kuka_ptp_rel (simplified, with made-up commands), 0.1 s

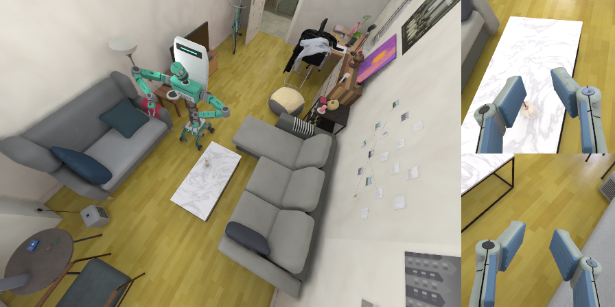R joints 126 50 51 129 45 39 78, 533 -184 1021, 71 38 -60, 47 -88 0, 28. L joints 118 70 62 135 41 81 93, 506 406 1021, 75 30 -59, 38 -93 0, 28. Torso joints 282. Base. Camera 1273 1136 2538, -44 -15 -89, -46 88 8

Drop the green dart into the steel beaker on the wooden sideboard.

R: PTP_REL {A1 0.00, A2 -0.05, A3 0.03, A4 0.01, A5 0.00, A6 0.05, A7 0.04}
L: PTP_REL {A1 0.00, A2 0.08, A3 -0.01, A4 0.01, A5 -0.02, A6 -0.04, A7 -0.03}
SET_base({forward 25.4, left 1.1, turn_left -0.05})
